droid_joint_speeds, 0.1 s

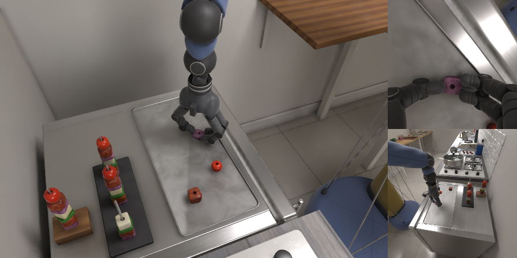R joints 96 34 -120 97 -63 1 14, 777 -208 861, 1 0 -100, -75 66 -1, 23, tips 0 -23 158, 15 23 160, -15 23 160. Torso joints 777. Camera 971 361 1548, -20 -64 -74, -95 31 -1

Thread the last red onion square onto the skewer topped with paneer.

[0.14, 0.02, 0.08, 0.08, -0.14, 0.09, 0.05, 0.94, 0.000, 0.000, 0.000, 0.000, 0.000, 0.000, 0.000, 0.000, 0.000, 0.002]
